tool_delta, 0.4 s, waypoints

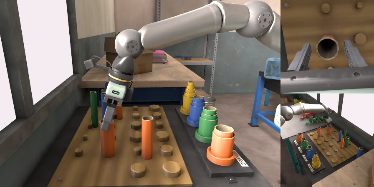R -95 252 545, -31 95 -2, -4 0 100, 60. Base. Camera 363, 0 30 95, 100 0 0

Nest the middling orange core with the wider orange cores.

R500500500499500500479 B500500500
